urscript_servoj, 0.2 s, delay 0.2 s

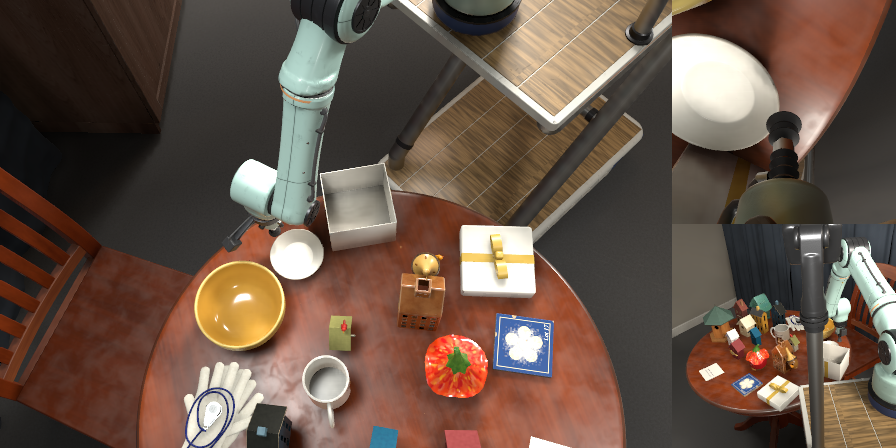R joints -6 62 5 95 -11 23 0, 839 -26 50, 0 0 -100, 32 -95 0, 40. Camera 1031 474 1264, -22 -32 -92, -74 67 -6
servoj([-0.1056, 1.0806, 0.0948, 1.6587, -0.1999, 0.4101, 0.0074])
rq_move(0)

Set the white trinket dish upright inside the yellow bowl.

servoj([-0.1287, 1.0779, 0.1046, 1.6696, -0.2294, 0.4022, -0.0290])
